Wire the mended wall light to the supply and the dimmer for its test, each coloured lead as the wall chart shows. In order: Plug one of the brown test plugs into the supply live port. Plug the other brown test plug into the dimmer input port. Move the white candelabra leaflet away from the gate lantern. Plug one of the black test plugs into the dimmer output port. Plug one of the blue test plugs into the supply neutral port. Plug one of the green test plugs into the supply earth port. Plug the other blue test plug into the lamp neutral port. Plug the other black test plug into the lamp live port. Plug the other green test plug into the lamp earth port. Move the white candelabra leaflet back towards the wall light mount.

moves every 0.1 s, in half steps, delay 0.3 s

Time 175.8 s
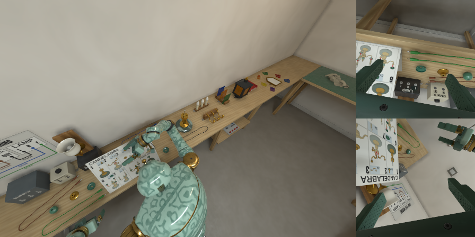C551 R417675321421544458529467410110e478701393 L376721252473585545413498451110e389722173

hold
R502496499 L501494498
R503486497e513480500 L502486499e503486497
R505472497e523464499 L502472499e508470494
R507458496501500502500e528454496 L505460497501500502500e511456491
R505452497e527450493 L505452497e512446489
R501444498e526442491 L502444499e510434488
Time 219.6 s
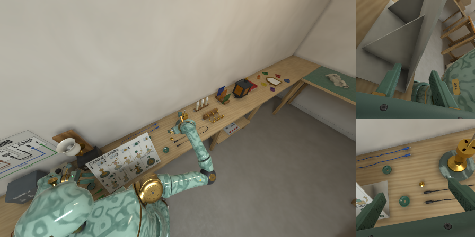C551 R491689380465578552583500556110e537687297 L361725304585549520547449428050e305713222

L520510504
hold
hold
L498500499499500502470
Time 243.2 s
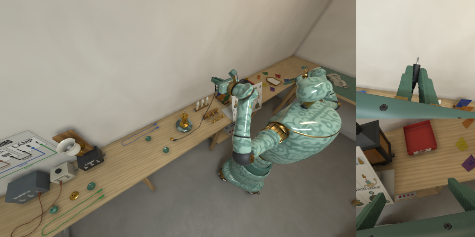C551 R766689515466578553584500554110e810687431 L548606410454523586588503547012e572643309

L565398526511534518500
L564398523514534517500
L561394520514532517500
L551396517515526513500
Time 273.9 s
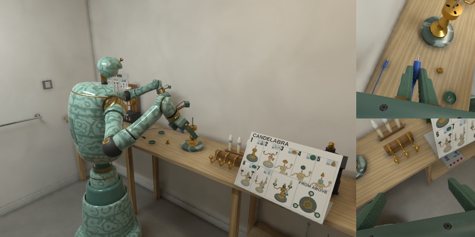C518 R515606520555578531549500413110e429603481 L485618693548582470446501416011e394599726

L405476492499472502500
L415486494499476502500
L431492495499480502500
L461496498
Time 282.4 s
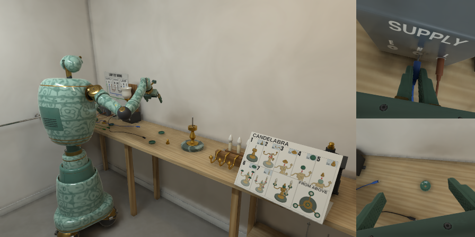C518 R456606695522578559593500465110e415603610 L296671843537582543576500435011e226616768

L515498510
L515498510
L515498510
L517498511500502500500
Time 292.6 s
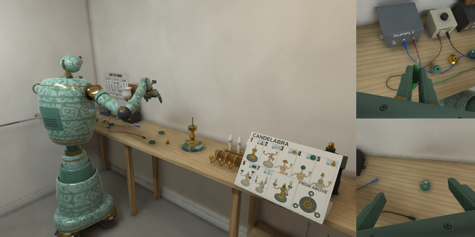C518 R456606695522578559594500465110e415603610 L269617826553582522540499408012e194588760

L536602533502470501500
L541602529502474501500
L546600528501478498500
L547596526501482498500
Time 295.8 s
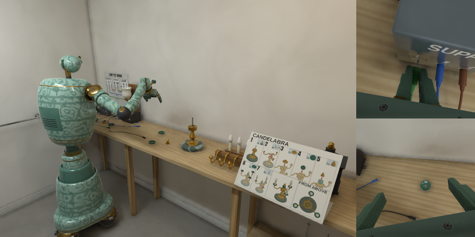C518 R455605694522578559594500465110e415603610 L289671853536584540575500433012e231611772

hold
L502498497
L497498491
L488498485
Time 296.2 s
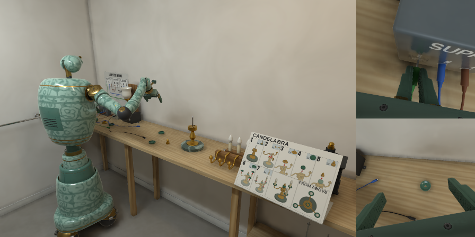C518 R456605695522578559594500465110e415603610 L289672853536584541575500433012e230611771

L484500485
L487500487
hold
hold
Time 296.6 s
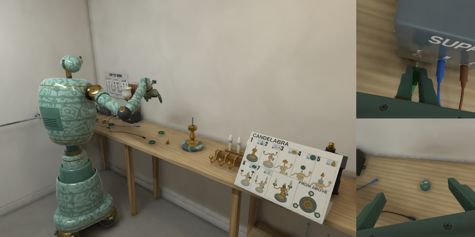C518 R456606695522578559594500465110e415603610 L287672851537583542575500433012e227612770

hold
hold
L504498505
L508496510499498502500
L511496512
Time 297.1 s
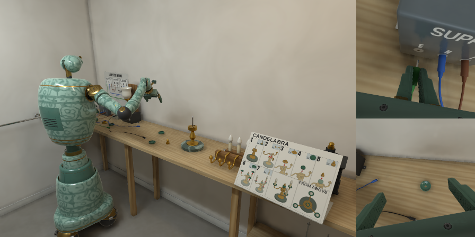C518 R456606695522578559594500465110e415603610 L286672849537583541575500433012e224612769

L509496511499498502500
L508498510
L504498508
L506500506
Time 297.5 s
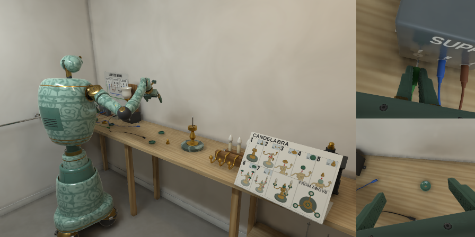C518 R456606695522578559594500465110e415603610 L288672851536584541575500434012e227611770

L507498507
L509500508501500498500
L512500508
L510500507
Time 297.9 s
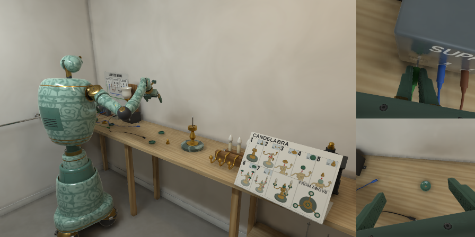C518 R456606695522578559594500465110e415603610 L289672853535584541576500435012e230611771

hold
hold
hold
L510500507
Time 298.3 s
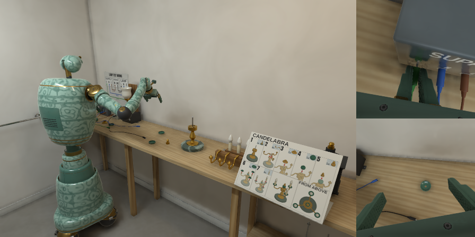C518 R456605695522578559594500465110e415603610 L290672854535584541576500435012e233611772

L513500509
L516500513
L516500513500500500500
L517500511
L513500506501500498500
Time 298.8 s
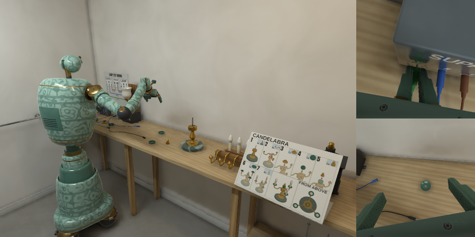C518 R455605695522578559594500465110e415603610 L290671855535584541576500435012e234611772

hold
hold
L508498503
L503498499
L501498498
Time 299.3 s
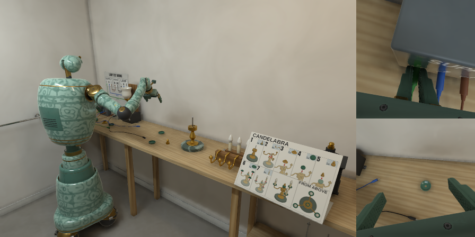C518 R455605695522578559594500465110e415603610 L291671856534585540576500435012e237610773

L501498496
hold
hold
hold
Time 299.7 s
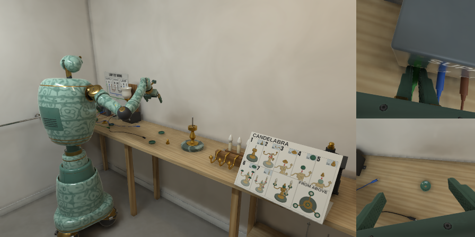C518 R456606695522578559594500465110e415603610 L291671856535585540576500435012e235610772

L501498496498502499515
hold
hold
hold
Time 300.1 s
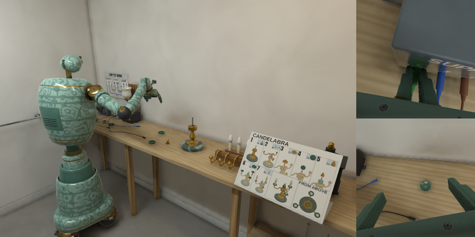C518 R456606695522578559594500465110e415603610 L291671856535584541576500435012e235611772

L497494498
L493484493
L487464480500500500504
L479440460500502500500
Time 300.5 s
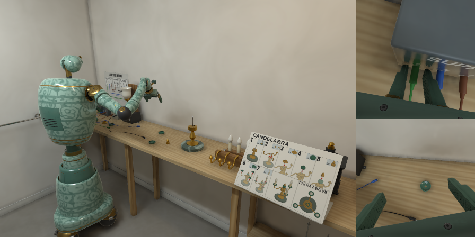C518 R456606695522578559594500465110e415603610 L291671855536585540575499434027e235610772

L480428439502508501500
L491430420501514498500
L504444407501518498500e427474480
L517458398500520500500
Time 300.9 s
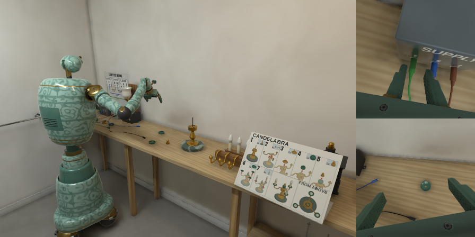C518 R456606695522578559594500465110e415603610 L288664851536584540575500434031e226609771

L527470398498522499500
L532478394498524499500
L537484393501526498500
L540488392501526498500
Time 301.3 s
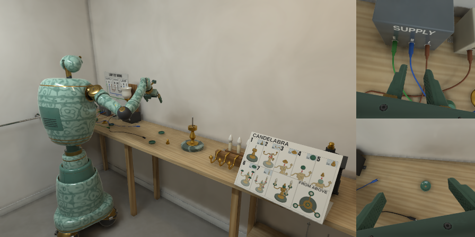C518 R456606695522578559594500465110e415603610 L289651830541584537566501425031e210604767

L540492392498524499500
L540494395498524499500
L538494403501524498500
L532496418501520498500
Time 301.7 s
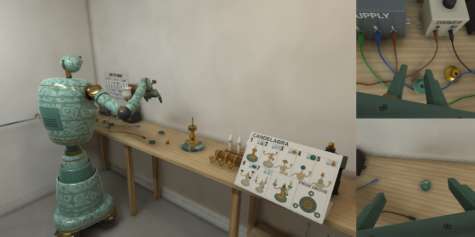C518 R456606695522578559594500465110e415603610 L297648809547583530552501415031e204603764

L523498443498514499500
L511498472
hold
hold
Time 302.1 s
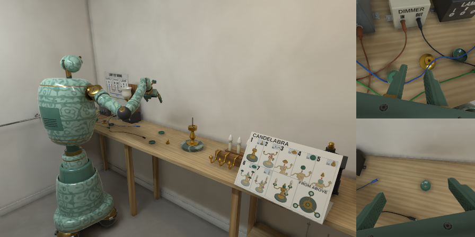C518 R456606695522578559594500465110e415603610 L304647790552582523539501408031e204604763

hold
B500498499
B499493495
B497486489
B496478482
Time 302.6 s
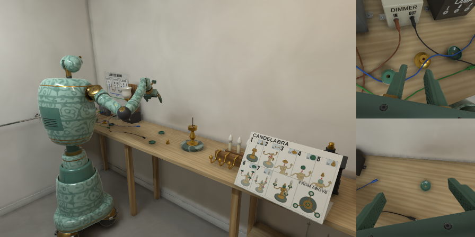C518 R456606695522578559594500465110e415603610 L305647788553582521538500407031e205605763

B494471477
B493465473
B492460469
B491456465
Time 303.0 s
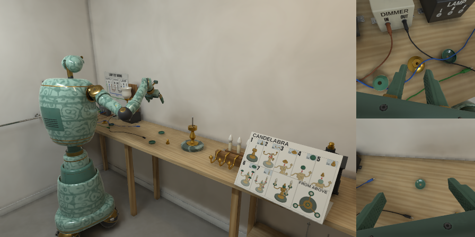C518 R461605687524578558592500462110e418603603 L313647785553582520535500406031e213605763

B490454463
B490452462
B490452463
B490453463
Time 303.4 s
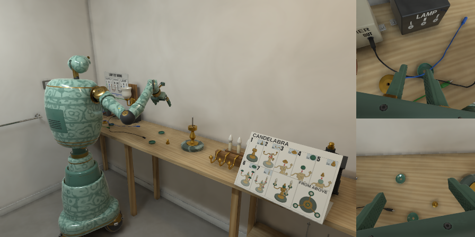C518 R477606664529578556589500454110e426603584 L338647774555582515527500404031e235605761

B491457466
L497500501 B492460468
B494465473
B495472478
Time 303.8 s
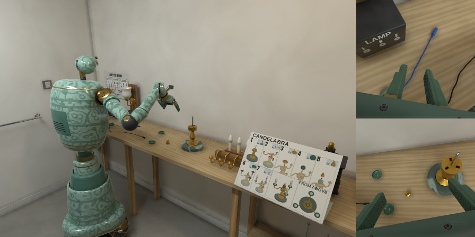C518 R493606633535578552583500445110e433603559 L367647757556582509516500401031e263605756

B496479484
B497487490
B499494495
hold
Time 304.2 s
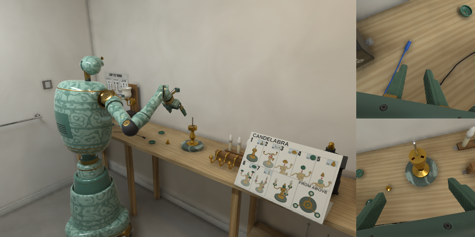C518 R502606608539578549578500438110e437603540 L387647743556582504508500400031e284605750

hold
hold
hold
L516522498501500496500
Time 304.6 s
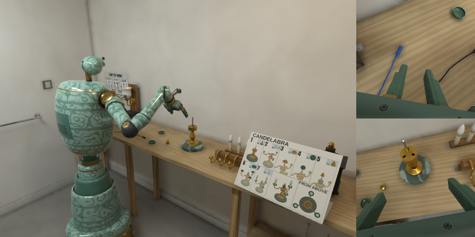C518 R504606603540578549577500436110e437603535 L391647739557582503506500400031e288605748

L529548503501502491500
L530558527501514496500
L521556555502524501500
L513540568501524503500
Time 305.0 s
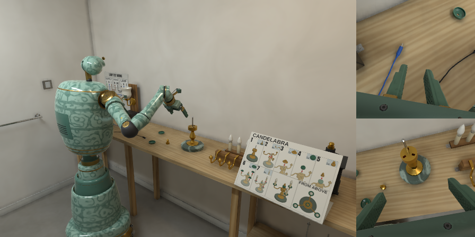C518 R504606603540578549577500436110e437603535 L392648739558582503506500400031e289606748

L507526562501518503500
L502510540
hold
L499498502
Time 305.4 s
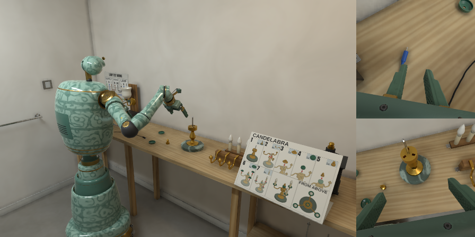C518 R504606603540578548577500436110e437603535 L397660748558581496492500400031e293610747

hold
L500504500
L510520499
L522538500
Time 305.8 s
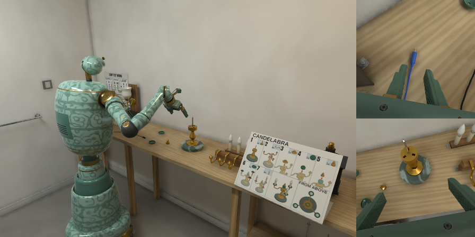C518 R504606603540578549577500436110e437603536 L397661753557582494489500401031e294610748

L532548499
L533550498500502500500
L530546498
L527540499500500500500
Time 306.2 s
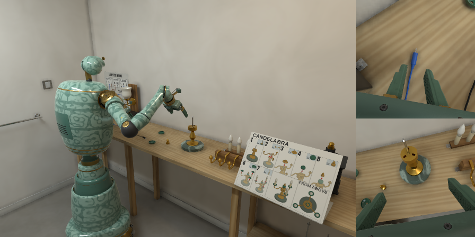C518 R504606603540578549577500436110e437603535 L400665753557582494489500401031e297612747

L523532498
L516524498
L508518498
L506512499
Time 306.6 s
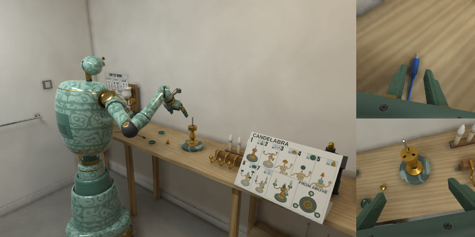C518 R504606603540578548577500436110e437603535 L406675753557582493487500401031e305617745

L503506499
hold
hold
L500502500500500500470
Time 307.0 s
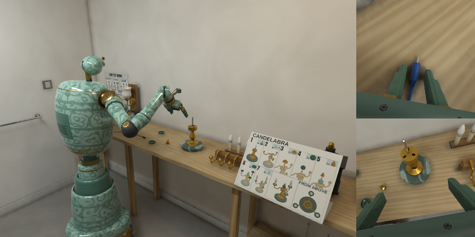C518 R504606603540578549577500436110e437603536 L409679753557582493488500401030e307619744

hold
L501500498
L501500498
hold
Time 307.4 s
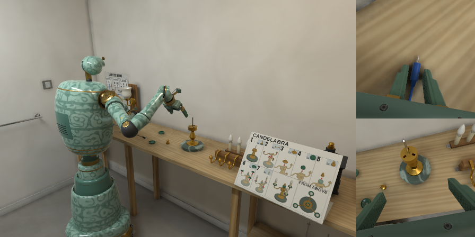C518 R504606603540578549577500436110e437603536 L409679753557582493488500401013e307619744

hold
L492484490
L480464482
L465442477500492500500
L452430475499484502500
